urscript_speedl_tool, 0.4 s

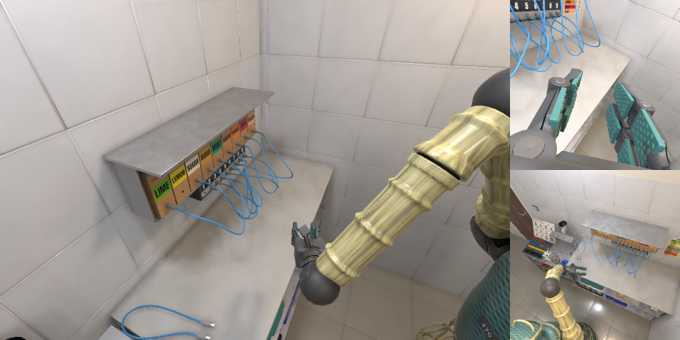R 139 588 500, 5 37 93, 100 0 -5, 42. Base. Camera 919, -1 57 82, 100 2 0

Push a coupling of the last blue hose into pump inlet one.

speedl(in_tool([-0.001, 0.001, 0.000, 0.00, 0.00, 0.00]), a=5)
rq_move(158)
set_base([0.158, 0.004, 0.123])
